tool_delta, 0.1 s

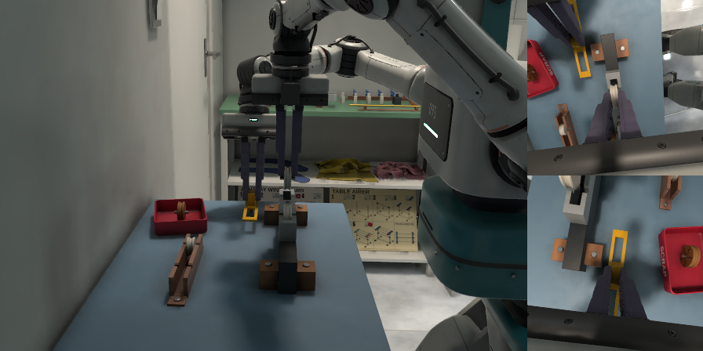R -19 362 1040, -1 92 -39, -100 0 3, 14. L 47 272 926, 0 100 0, 100 0 -3, 12. Camera 1188, 0 29 96, 100 -1 0

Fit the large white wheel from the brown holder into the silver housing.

R500500500500500500486 L500500503500501500488
